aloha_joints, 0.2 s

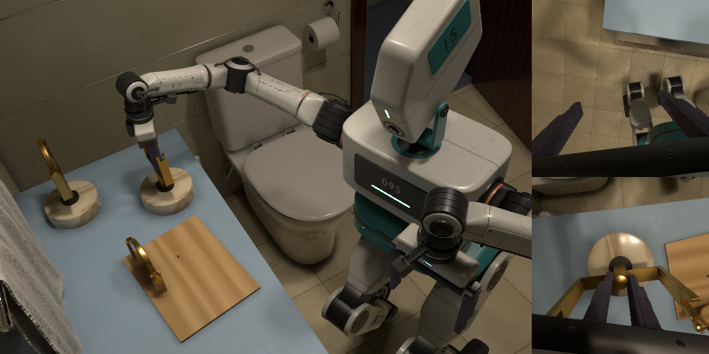R joints 134 85 -115 78 -91 110 23, 364 -607 896, 0 0 -100, 51 86 0, 24. L joints 147 49 -108 117 -46 98 -115, 312 204 1004, 0 0 -100, 0 -100 0, 128. Torso joints 205. Base. Camera 838 450 1928, -43 -55 -72, -71 70 -11
[2.562, 0.864, -1.886, 2.042, -0.811, 1.712, -2.010, 1.00, 2.341, 1.492, -2.000, 1.368, -1.583, 1.914, 0.402, 0.19, 0.205, 0.000, 0.000, 0.000]

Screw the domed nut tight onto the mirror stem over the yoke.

[2.560, 0.865, -1.887, 2.045, -0.813, 1.709, -2.010, 1.00, 2.392, 1.490, -2.060, 1.367, -1.578, 1.906, 0.888, 0.00, 0.206, 0.000, 0.000, 0.000]
